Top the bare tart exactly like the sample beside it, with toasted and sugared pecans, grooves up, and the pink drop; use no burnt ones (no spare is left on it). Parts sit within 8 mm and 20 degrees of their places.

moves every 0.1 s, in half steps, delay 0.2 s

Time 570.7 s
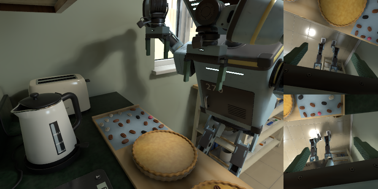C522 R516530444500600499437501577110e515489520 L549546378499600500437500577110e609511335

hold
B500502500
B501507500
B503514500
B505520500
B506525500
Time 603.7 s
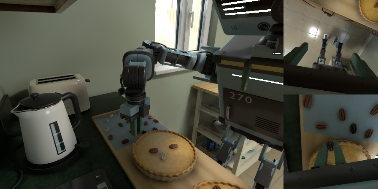C522 R495589371500600500556500583017e509526446 L587546355499600500437500577110e638506299

hold
R501500498
hold
hold
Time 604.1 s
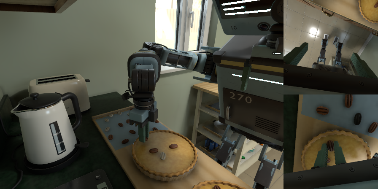C522 R500591366500600500546500589017e509527442 L587546355499600500437500577110e638506299

R502514501
R503526500500502500500
R501520498
hold
R500500500
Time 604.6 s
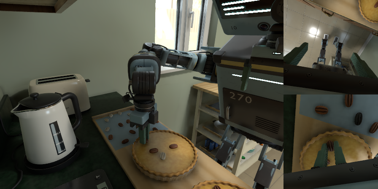C522 R500594366500600500547500588017e509529442 L587546355499600500437500577110e638506299

hold
R500500500500500500510
R500500500502500501508
hold
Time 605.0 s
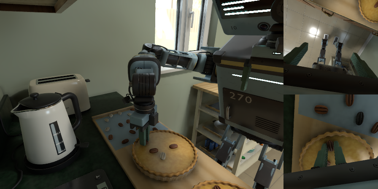C522 R500594366500600499547500588017e509529442 L587546355499600500437500577110e638506299

R500500500500500500500
R499498502
R499482504e502486504
R495468509e502478510
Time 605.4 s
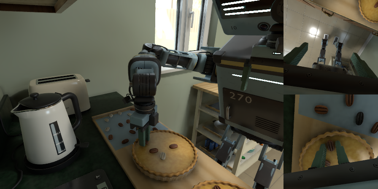C522 R500594366500600500547500588025e509529442 L587546355499600500437500577110e638506299

R485470530500502500500e497484529
R474484552500504500500e493492549
R464496569500508500500
R462510575500510500500
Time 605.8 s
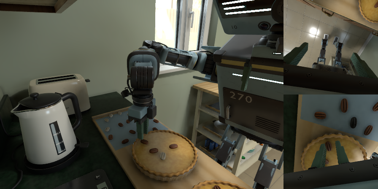C522 R498589370500600500548500588025e509526445 L587546354499600500437500577110e638506299

R464520569500510500500
R472530558501510498500
R482532540501508498500
R489528522500506500500
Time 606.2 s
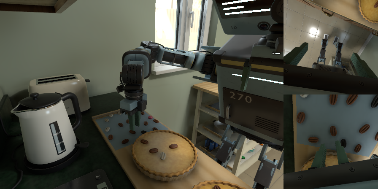C522 R490592386500600500554500584025e507527460 L587546355499600500437500577110e638506299

R495516509
hold
hold
R499516502500502500500e500498497
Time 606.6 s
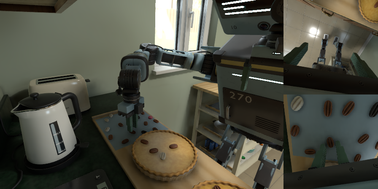C522 R488597390500600500557500582025e506530465 L587546355499600500437500577110e638506299

R499530502500504500500
R498522499
R500508500
hold
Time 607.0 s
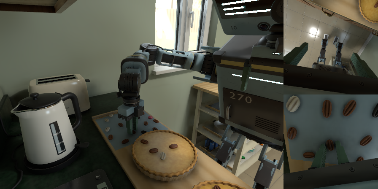C522 R488601390500600500559500581025e506531464 L587546355499600500437500577110e638506299

R500500500
R500500500500500500475
hold
hold
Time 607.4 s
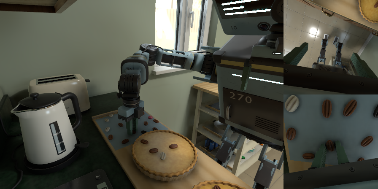C522 R488601390500600500559500581022e506531464 L587546355499600500437500577110e638506299

hold
R500496500
R498480499
R500464494500498500500
R507456480500486500500
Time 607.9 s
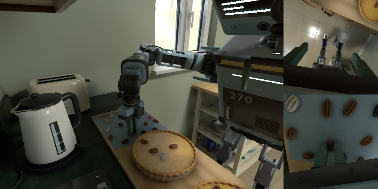C522 R488600390500600500559500581017e506531464 L587546355499600500437500577110e638506299

R512458461500472500500
R516468438500466500500
R521478423500466500500
R523488417500464500500e512492421
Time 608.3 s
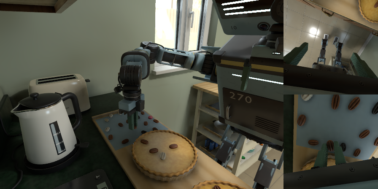C522 R489591384500600500546500589017e507528461 L587546355499600500437500577110e638506299

R523496417500464500500
R521502426500464500500
R518508436500466500500
R513510451500466500500
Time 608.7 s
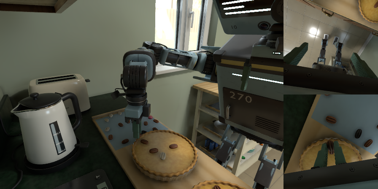C522 R495589366500600500520500598017e509527444 L587546355499600500437500577110e638506299

R509510465500468500500
R504506483499482502500
hold
hold
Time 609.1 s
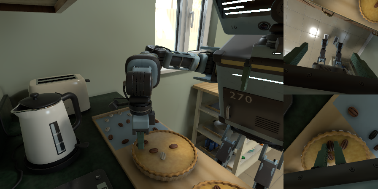C522 R497591357500600501496499600017e512530432 L587546355499600500437500577110e638506299

hold
R500514500
R502526501
R502520501500502500500
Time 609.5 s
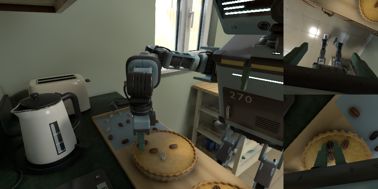C522 R497591356500600500496500600017e512530432 L587546355499600500437500577110e638506299

hold
hold
R500500500501500498510
R500500500501500498508
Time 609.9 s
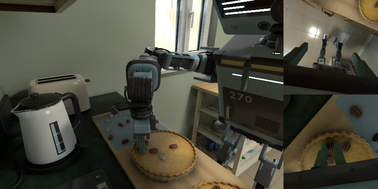C522 R498594357500600500497500600017e512532432 L587546355499600500437500577110e638506299

hold
hold
R500498500
R497484503e502484507
R491470511500502500500
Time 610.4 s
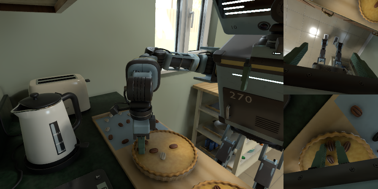C522 R498594357500600500497500600025e512532432 L587546355499600500437500577110e638506299

R477472530500512500500
R466482550500524500500
R453490565500530500500
R446494572500532500500
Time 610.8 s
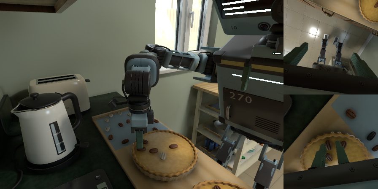C522 R495590360500600500501500600025e511529435 L587546354499600500437500577110e638506299

R445498577500534500500e487494565
R445500577500536500500e491492560
R446502575500536500500
R446504575500536500500
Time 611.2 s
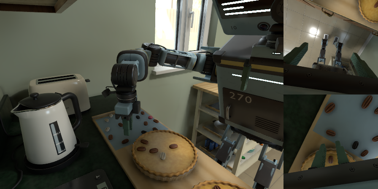C522 R484588375500600500525500597025e508528449 L587546355499600500437500577110e638506299

R445510577502538501500
R446510575502538501500
R448512574500536500500e499504544
R446516572500534500500
